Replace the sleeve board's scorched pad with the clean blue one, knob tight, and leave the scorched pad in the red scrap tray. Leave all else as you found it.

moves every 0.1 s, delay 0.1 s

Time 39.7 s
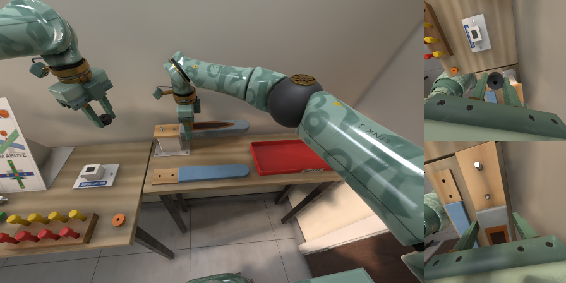C549 R476599353500600500492500600057e534540310 L419574334500600500536500593032e384514271

hold
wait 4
R501498499
hold
hold
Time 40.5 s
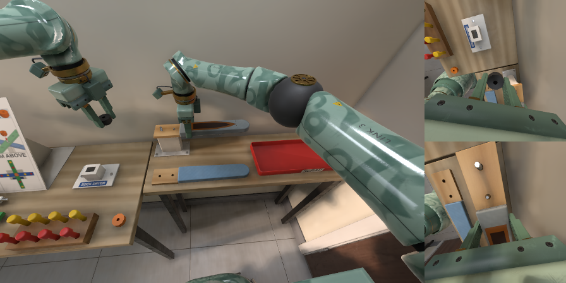C549 R476598353499600500492500600056e534540310 L419574334500600500536500593032e384514271

hold
R500490499
R500481499
R501475499
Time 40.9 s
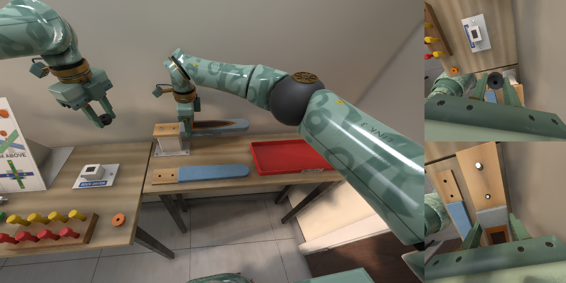C549 R476595353499600500492500600056e534537310 L419574334500600500536500593032e384514271

R504473499
R515476498
R529483495
R546492493
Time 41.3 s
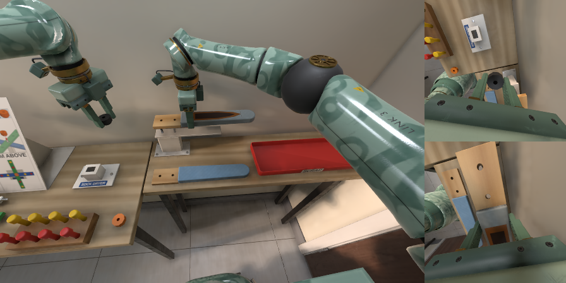C549 R482585352499600500492500600056e543532312 L419574334500600500536500593032e384514271

R559498492e563502505
R565501490
R566502489
R567502489500500499500
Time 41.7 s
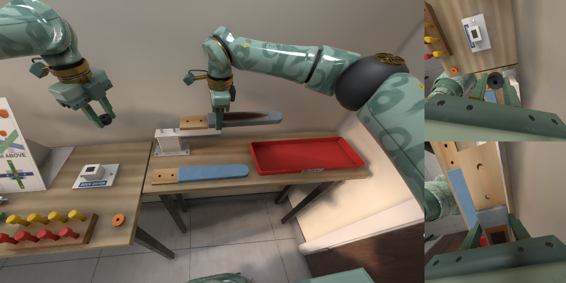C549 R508586348499600501492499600056e571532312 L419574334500600500536500593032e384514271

R567502490
R568501490
R567502490
R565507490
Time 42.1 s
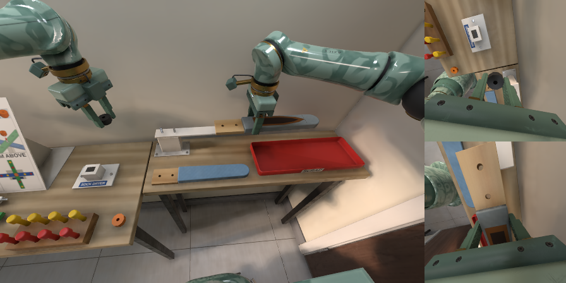C549 R537587344499600501492499600056e596532302 L419574334500600500536500593032e384514271

R563514491
R558522493
R550529494
R542536496
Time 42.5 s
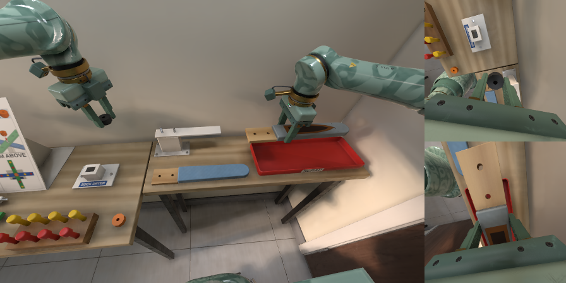C549 R562596341499600500492500600056e612536289 L419574334500600500536500593032e384514271

R535538498
R526531498500500499500
R517520498
R508509499
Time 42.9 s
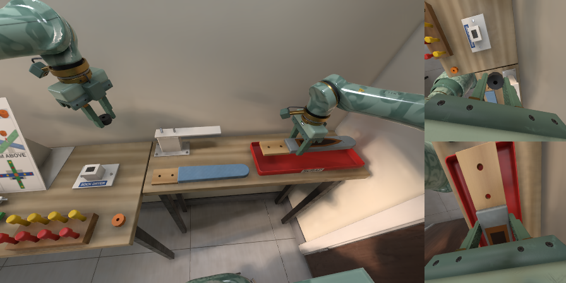C549 R574610340499600500492500600056e617541284 L419574334500600500536500593032e384514271

R502502499
hold
R500499499
R500500500
R499508499
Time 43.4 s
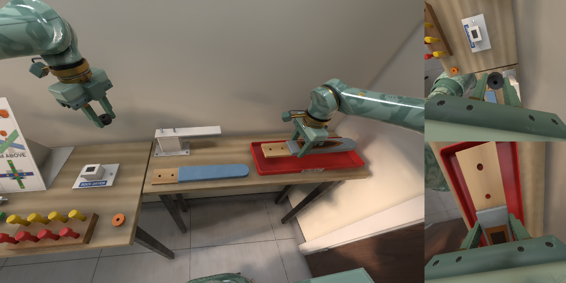C549 R574611340499600500492500600056e617541284 L419574334500600500536500593032e384514271

R498516498500500499500
R499521498
R500521499
R500517500
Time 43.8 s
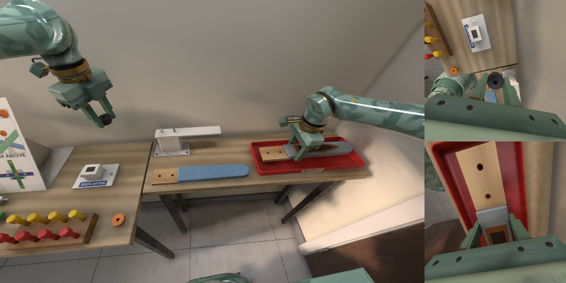C549 R574619340500600500492500600056e616545285 L419574334500600500536500593032e384514271

R500510500
R500504499
hold
hold
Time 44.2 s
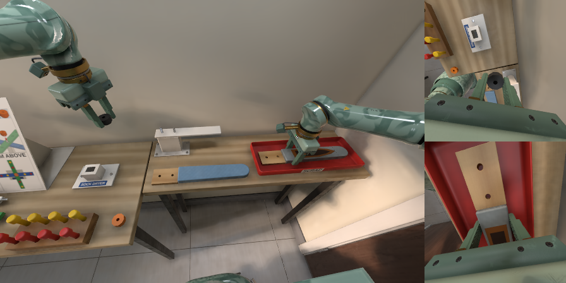C549 R574623340500600500492500600056e615546285 L419574334500600500536500593032e384514271

hold
R500500500500500500520
hold
hold
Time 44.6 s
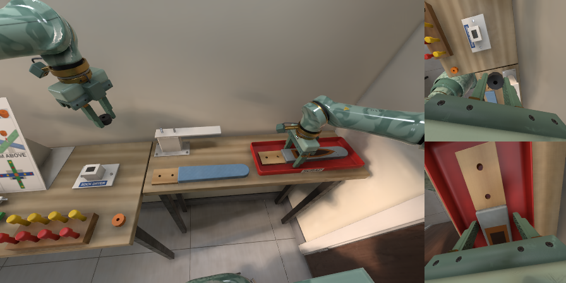C549 R574623340500600500492500600076e615546285 L419574334500600500536500593032e384514271

hold
R500494499
R500484500
R498473500
R494464498
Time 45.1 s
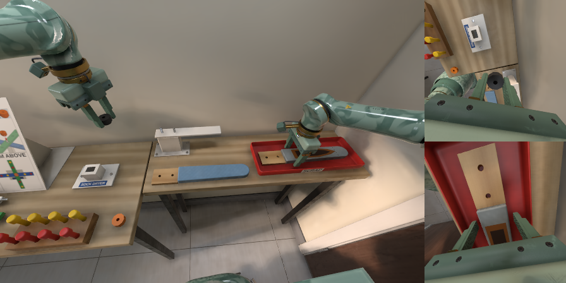C549 R574618340500600500492500600076e616544285 L419574334500600500536500593032e384514271

R482468495
R465481492
R451493489
R442497488
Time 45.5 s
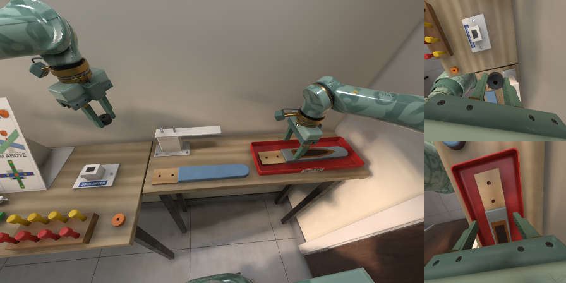C549 R563608338500600500492500600076e612541289 L419574334500600500536500593032e384514271

R437499487
R437500486
R438501486
R437502486
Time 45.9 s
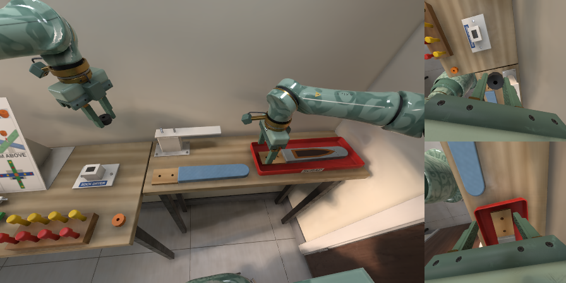C549 R536607333501600500492500600076e597544301 L419574334500600500536500593032e384514271

R437503487500501501500
R437504487
R438505487
R437505486
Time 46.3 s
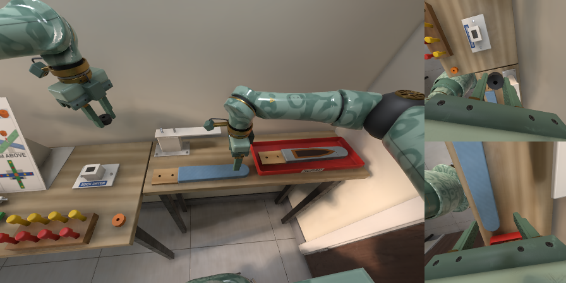C549 R509609327500600500493500600076e575547310 L419574334500600500536500593032e384514271

R439506487
R442506488
R452505490
R466503493
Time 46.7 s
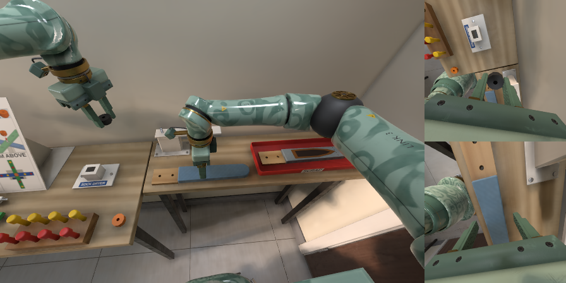C549 R483612322501600500493500600076e551550312 L419574334500600500536500593032e384514271

R481501496
R493500498
hold
hold
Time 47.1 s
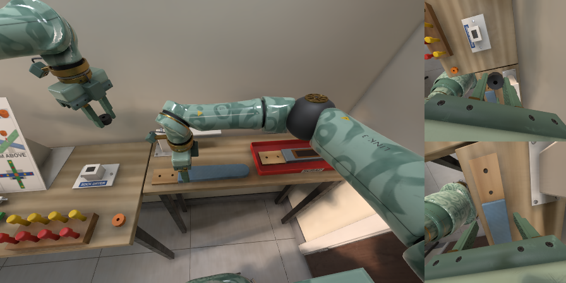C549 R475613321500600500493500600076e546550311 L419574334500600500536500593032e384514271

hold
R500511501
R500522502
R500526501
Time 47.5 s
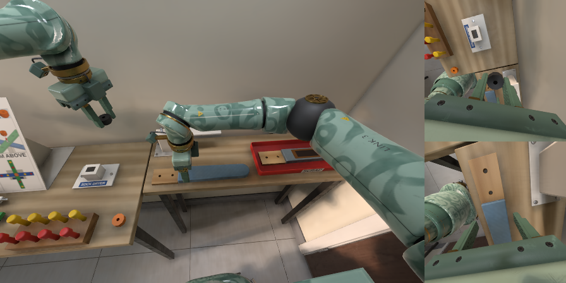C549 R475616321500600500493500600076e546553311 L419574334500600500536500593032e384514271

R500522501e499517495
R500513500
R500505499
hold
